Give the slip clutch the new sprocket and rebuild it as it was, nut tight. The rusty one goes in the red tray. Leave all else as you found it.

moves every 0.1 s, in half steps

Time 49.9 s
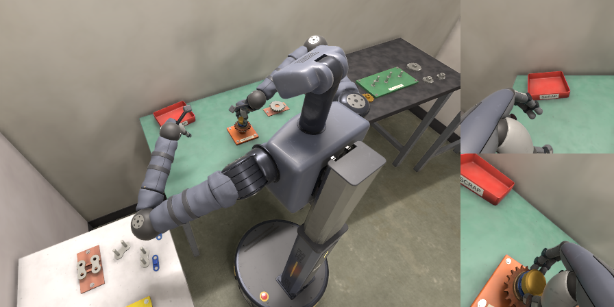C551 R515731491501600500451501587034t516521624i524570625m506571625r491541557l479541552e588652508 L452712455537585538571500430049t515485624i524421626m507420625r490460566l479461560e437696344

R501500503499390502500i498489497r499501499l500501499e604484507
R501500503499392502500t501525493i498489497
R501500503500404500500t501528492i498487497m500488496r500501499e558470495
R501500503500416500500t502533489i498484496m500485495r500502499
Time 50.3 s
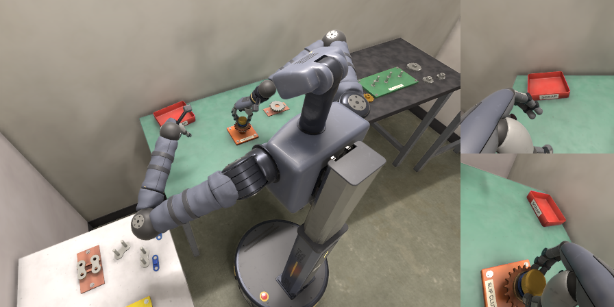C551 R515731490501600500405501530034t516522624i524571625m506571625r490542556l478542551e605647508 L452712456537585538571500430049t515485624i524421626m507420625r490460566l479461560e436696344

R502500501499426502500t502537487i498481495m500483494e498442486
R501500503499446502500
R499500502499462502500t502535487
R498500504500470500500t502534488i497483495m500484494e480470490
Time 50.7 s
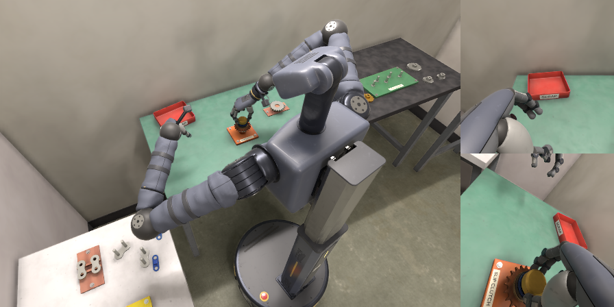C551 R515731490500600500400500495034t515522624i524570625m506571625r490543556l478542551e602636505 L452712456537585538571500430049t515485624i524421626m507420625r490460566l479461560e437696344

R498500504500470500500t502533489
R498500504500470500500t502531490i498484496m500485495
R498500504500468500500t501530490i498485496m500486495e539576521
R498500504500462500500i498486496m500487495
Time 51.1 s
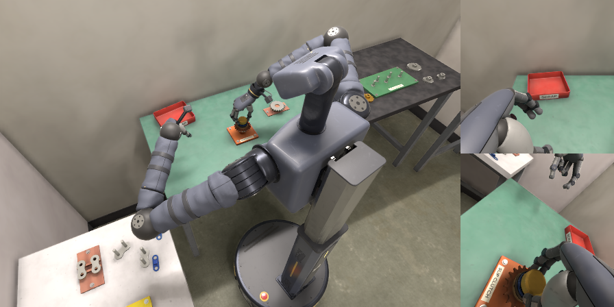C551 R515731491500600500405500470034t516522624i524571625m506571625r490543556l478542551e606643507 L452712456537585538571500430049t515485624i524421626m507420625r490460566l479461560e437696344

R498500504500444500500t501529491e525606517
R499500502500428500500t500528491e507610512
R500500504498414499500t501529491m500488496
R498500504498400499500t501530490m499487495
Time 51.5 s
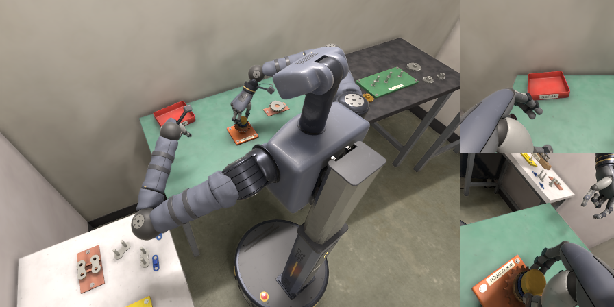C551 R515731491501600500429501430034t516522624i524571625m506572625r490543556l478542551e606663510 L452712456537585538571500430049t515485624i524421626m507420625r490460566l479461560e436696344

R499500502500392500500t500524493i498488497m500489496
R499498502500390500500t499521495i499490498m500491498e403518492
R497498501500390500500t499518496
R497500501500390500500t499517496i499490498m500491498e401504480
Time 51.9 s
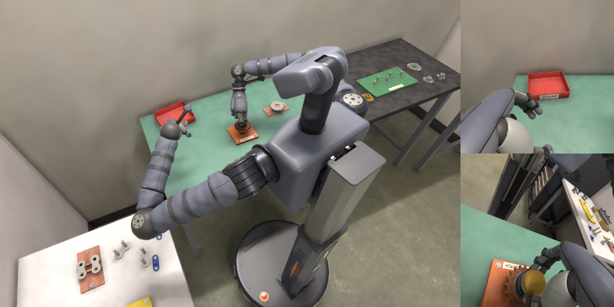C551 R515731491499600500511500401035t516522624i524571625m506572625r490543556l478542551e587668508 L452712456537585538571500430049t515485624i524421626m507420625r490460566l479461560e436696344

R499500502501390498500t498516496i498491498m500492497
R499498502501390498500t498515496e413490473
R498500499501390498500t499516496
R498500499501390498500t500520495i499489497m500490497e439486474
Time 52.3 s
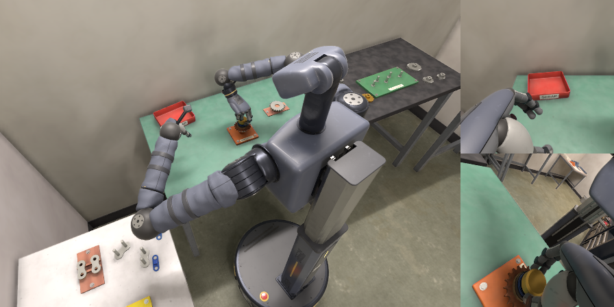C551 R515731491499600499580500439035t515522624i524571625m506572625r490543556l478542551e570667503 L452712456537585537571500430049t515485624i524421626m507420625r490460566l479461560e437696344

R500498500501414498500t500525493i498486497m500487496
R500498500503458499500t501528492i498485497m500486496
Ri498485496
hold
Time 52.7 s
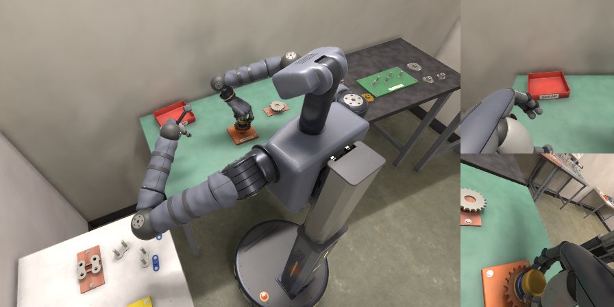C551 R515731491499600500593501464034t515522624i524571625m507572625r490543556l478542551e565665501 L452712456537585538571500430049t515485624i524421626m507420625r490460566l479461560e436696344

R500498500501500498500t501525493i498487497m499487496
Rt501523494i498489497m499489496
Rt501521495i498490498m500490497
R500500500500504500500t501511498i499495499m500495499
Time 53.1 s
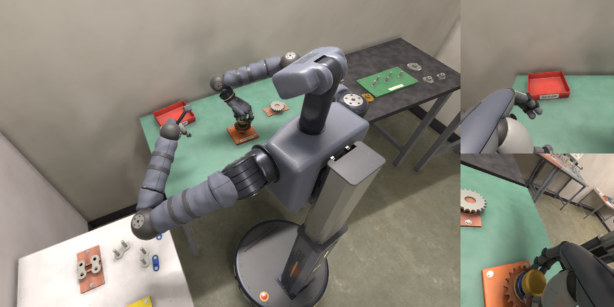C551 R515731491500600500593500464035t515522624i524571625m506572625r490543556l478542551e565665501 L452712456537585538571500430049t515485624i524421626m507420625r490460566l479461560e436696344

R500500500500512500500t501500500i500499500m501500500
R500500500500536500500t500499500i500501500m500501500
R500500500500574500500t500498500i500502500m500502500e533506514
R500500500500598500500t500497500i500503500m500503500
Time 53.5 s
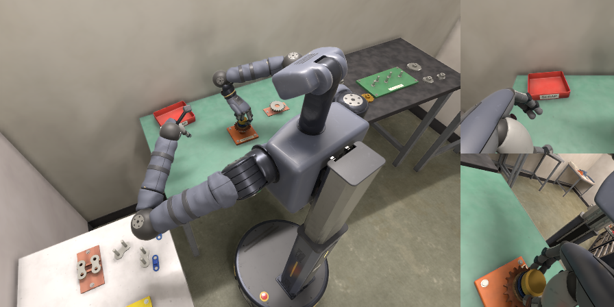C551 R515731491500600500573500432040t515520625i525573626m506575626r490543556l478542551e568666502 L451712456537585538571500430049t515485624i524421626m507420625r490460566l479461560e436696344

R500500500500606500500t500497500i500503500m500503500e564510525
R500500500500608500500i500503500
R503500499500608500500i500501500e590502525
R503500499499606502500m500499500r500498503l500498502
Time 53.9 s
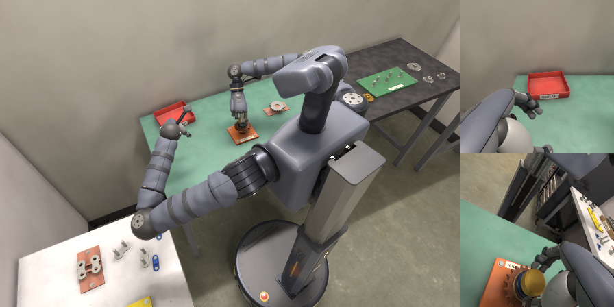C551 R515731491501600500502500400045t515517625i525576626m507577626r490543556l478542551e584668507 L451712456537585538571500430049t515485624i524421626m507420625r490460566l479461560e437695344

R502500501501606503500i499500500m500499500r500499503l501498503e597492516
R502500501502608501500r500498507l501498506
R500498500500608500500r500500504e594474504
R501498498499598502500r500499503
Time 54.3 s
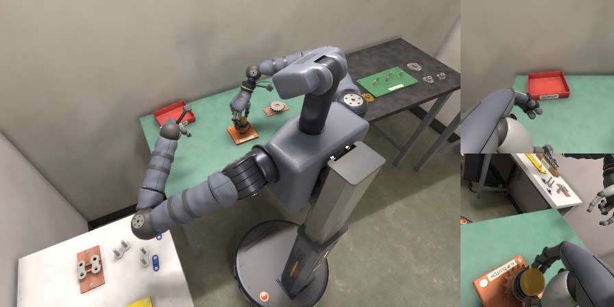C551 R515731491501600500430501429044t515517625i524576626m507576626r490541562l479539557e604665510 L452712456537585538571500430049t515485624i524421626m507420625r490460566l479461560e436696344

R502500496501582503500r500500502l500500502e546452496
R501500498502570501500t500501500r500500502l500500502
R500498500500564500500r500500502
R500500500500560500500r500500502
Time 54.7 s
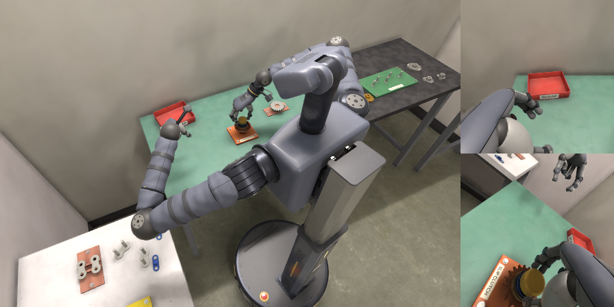C551 R515731491501600501405501468044t515517625i524576626m507576626r490541564l479539559e610654509 L452712456537585538571500430049t515485624i524421626m507420625r490460566l479461560e437696344

R501500498500556500500l500500501e502474496
R500500496497552501500r500499501e511512501
R501500498500556500500r500499501e512538504
R501500503500568500500
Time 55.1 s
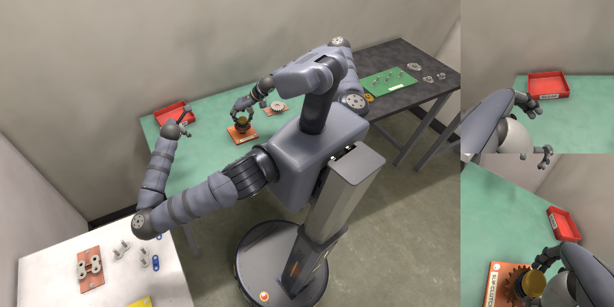C551 R515731490501600500401501514044t515518625i524576626m507576626r490540566l478539560e612655509 L452712456537585538571500430049t515485624i524421626m507420625r490460566l479461560e437696344

R498500504500576500500
R497498501502584501500
R498498499502596501500e433520505
R498500499500604500500 Le500498500
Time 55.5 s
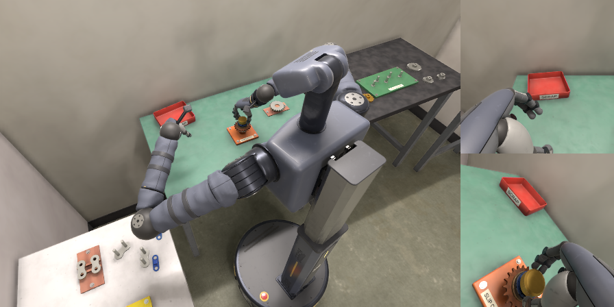C551 R515731491500600500431500572044t515518625i524576626m507576626r490540566l478539560e605661510 L452711456537585538571500430049t515485624i524421626m507420625r490460566l479461560e437695344

R497502501500608500500e397520496
R500504500501608498500
R498498499501608498500e399512484
R499500497499608497500t501500500e398480476 Le500500500
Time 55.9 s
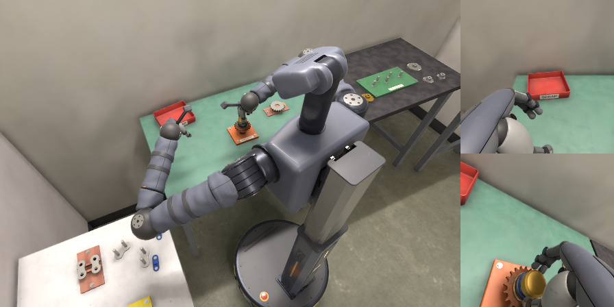C551 R515731491499600500493500600044t514517625i524576626m507576626r490540566l478539560e584666508 L451712456537585537571500430049t515485624i524421626m507420625r490460566l479461560e436696344

R501500498499608497500e401446467
R501498498501592498500t501506500i500494500m500494500e422442468 Le501500498
R500498500501562498500e452456476
R499498502499510497500i500494500
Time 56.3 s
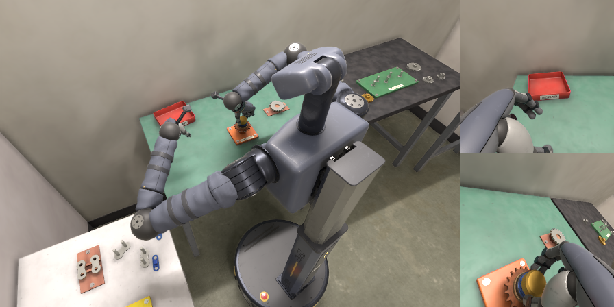C551 R515731491500600501556500583038t515520625i524572626m507573626r490540566l478539560e568656502 L451712456537585538571500430049t515485624i524421626m507420625r490460566l479461560e436696344

R502502501498446499500t501504499i500498499e522472506
R502500501498402499500t501512498i499495499m500494498r500500498l501500498
R503500499500388500500t501520495i499492498m500491496r500500497
R502500501500388500500t501522494i499492498l501500497
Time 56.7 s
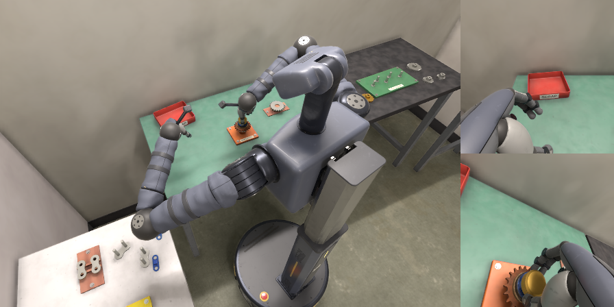C551 R515731491500600500500500600036t516521625i524571625m507572625r490540565l479539558e577650505 L452712455537585538571500430049t515485624i524421626m507420625r490460566l479461560e437696344

R502500501500388500500t500522495i499491498m499490497r500500497
R501500503500388500500r500500497l501500497e602484515
R501500503500388500500r500500497
R501500503500392500500i499491498r500500497l500500498e582478500
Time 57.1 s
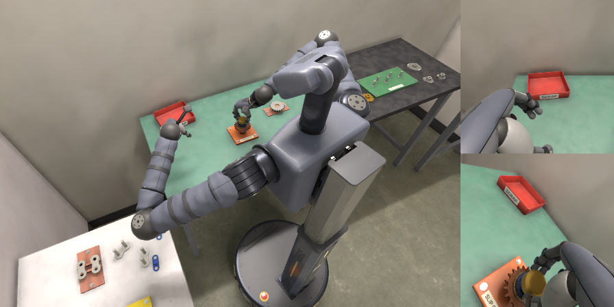C551 R515731490501600500426501567035t516521624i524571625m506571625r490540561l479539555e597647508 L452712455537585538571500430049t515485624i524421626m507420625r490460566l479461560e437696344

R501500503499400502500t499521495r500500497l500500498
R501502503497412501500e522448486
R501500503499440502500r500501498l500501498
R500500504499464502500
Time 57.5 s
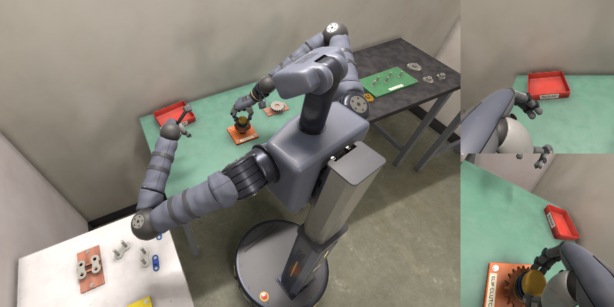C551 R515731490500600500400500508035t516522624i524571625m506572625r491540558l479540553e603638506 L451712456537585538571500430049t515485624i524421626m507420625r490460566l479461560e437696344

R500500504500476500500
R501500503500478500500t499519495i499491498r499501499l500501499
R500500504500480500500t499520495i499490498e467460481
R499500506500480500500l500501499e486486493
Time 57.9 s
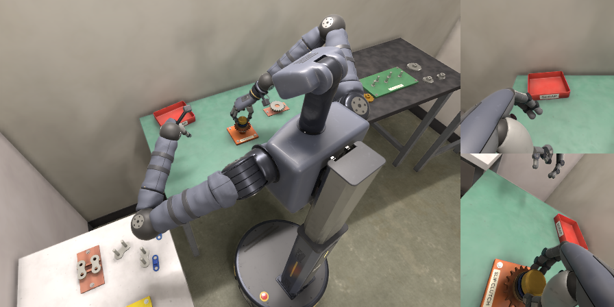C551 R515731490500600500400500493035t516522624i524571625m506572626r490541557l478541552e598629502 L451712456537585538571500430049t515485624i524421626m507420625r490460566l479461560e437696344

R498500504500480500500r500501499e511522510
R498500504500480500500
R498500504500478500500
R498500504500476500500
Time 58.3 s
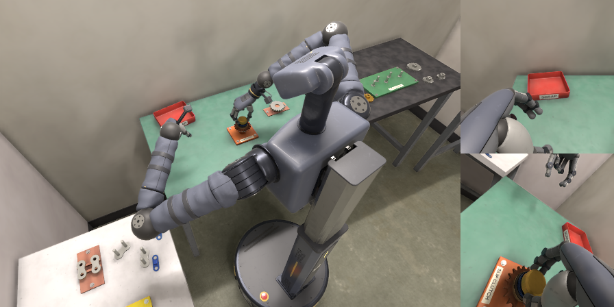C551 R515731490500600500403500476035t516522624i524571625m506572626r490542556l478542551e603637505 L452712456537585538571500430049t515485624i524421626m507420625r490460566l479461560e437696344

R498500504500460500500e538598523
R498500504500442500500
R499500506498430499500
R500500504498414499500t498520495i499492498m501491497r500501499
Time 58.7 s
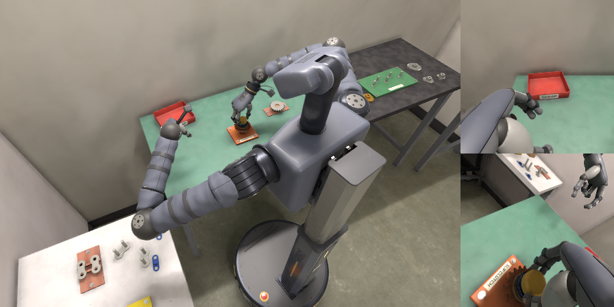C551 R515731491501600501423501436035t516522624i524571625m506572626r490542556l478542551e607655509 L452712456537585538571500430049t515485624i524421626m507420625r490460566l479461560e437696344

R498500504498398499500e436550504
R498500504498390499500
R496500503498388499500e402520492
R497500501500388500500i498490498m499489497
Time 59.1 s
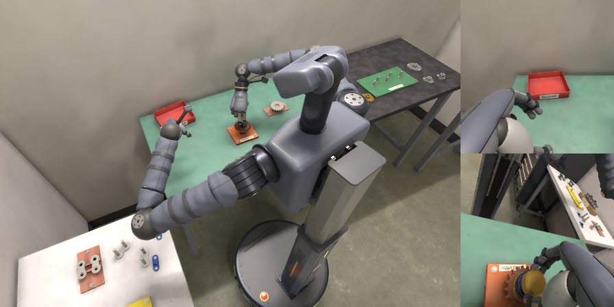C551 R515731491500600500493500400035t515522624i525571625m507572626r490543556l478542551e591663509 L452712456537585537571500430049t515485624i524421626m507420625r490460566l479461560e437696344

R497500501500386500500e397504478
R497500501498386499500
R497500501501388498500t499517496i499492498m500490497e414494471
R498500499501388498500t500507499i499496500m500496499
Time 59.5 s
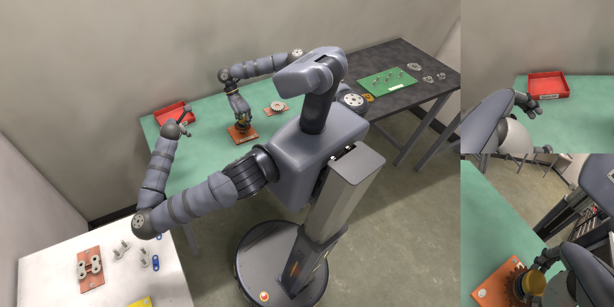C551 R515731491499600500569501428035t514522624i524571625m506572626r490543556l478542551e572664504 L452712456537585538571500430049t515485624i524421626m507420625r490460566l479461560e437696344

R498500499501394498500t500499500i500501500m500501500e444486474
R498500499501462498500t500498500i500502500m500502500
R498500499501546498500t499497500i500503500m500503500
R500500500500596500500t499497500i500503500m500503500e547512523
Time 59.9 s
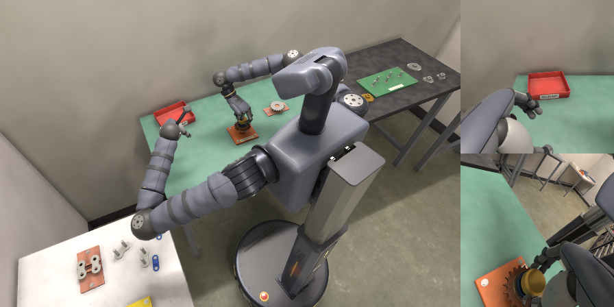C551 R515731491500600500580500440040t515520624i525574625m507575626r490543556l478542551e567663502 L451712455537585538571500430049t515485624i524421626m507420625r490460566l479461560e436696344

R502500501500608500500
R502498501500610500500e580500528
R501500498500610500500t500499500r500500501
R501498498499608502500r500497503l501498503e596496523
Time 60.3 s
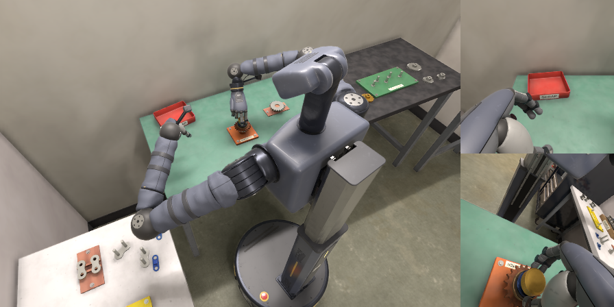C551 R515731491501600501511501401044t515517624i525576626m506577626r490543556l478542551e583664508 L451712456537585538571500430049t515485624i524421626m507420625r490460566l479461560e437696344

R503498499499608502500i499500500m500499500r500498506l501498505
R502498501499610502500r500499504l500499504e598478508
R502500501499608502500r500500506l500499502
R501498498499596502500l500500502
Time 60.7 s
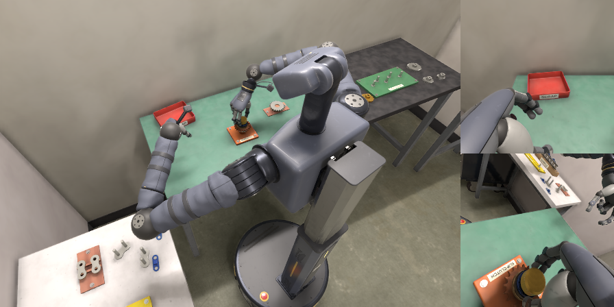C551 R515731491501600500429501430044t515517624i524576625m506576626r490540563l478539556e603660510 L452712456537585538571500430049t515485624i524421626m507420625r490460566l479461560e436696344

R499498497500582500500r500500504e543446494
R499500497500574500500
R498500499500560500500l500500502e495422488
R501500498499546502500r500500501
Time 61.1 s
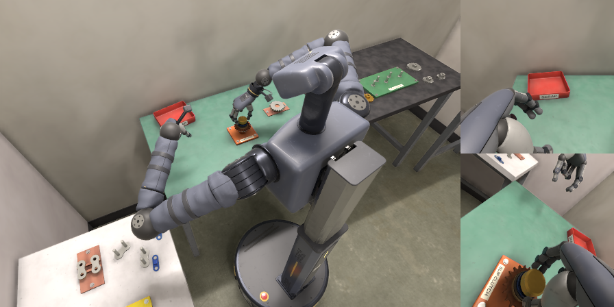C551 R515731491501600500404501472044t515517624i524576625m506576626r490541565l478539558e607647508 L452712456537585538571500430049t515485624i524421626m507420625r490460566l479461560e437696344

R500498500500540500500e475434483
R501500498500538500500l501500501e479458488
R501500498500538500500e501494498
R501500498500540500500e522538511
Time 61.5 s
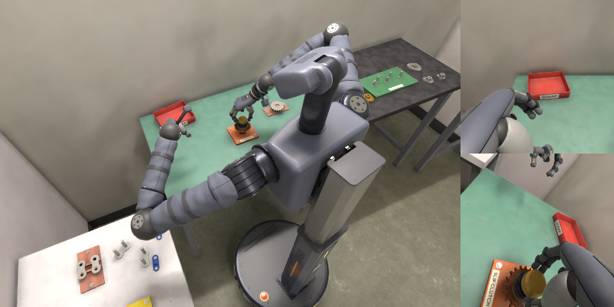C551 R515731490500600500400500496044t515517624i524576625m506576626r490540566l479539559e604639506 L451712456537585538571500430049t515485624i524421626m507420625r490460566l479461560e437696344

R500500500500558500500e533582519
R498500504500578500500e520602519
R499498506502592501500
R498498504502602501500
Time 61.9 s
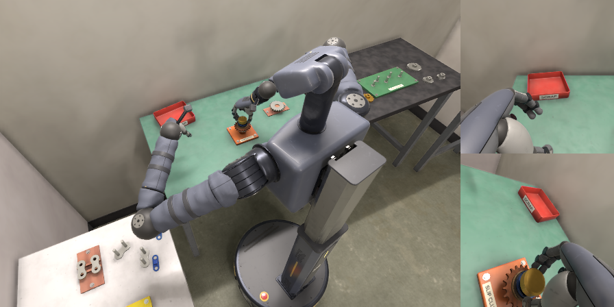C551 R515731491500600500417500555044t515517624i524576625m506576626r490540566l479539559e607656509 L452712456537585537571500430049t515485624i524421626m507420625r490460566l479461560e437696344

R496498498500608500500
R496500498500610500500e400524495
R498502499501610498500e390506488 Le500500500
R500500500501608498500
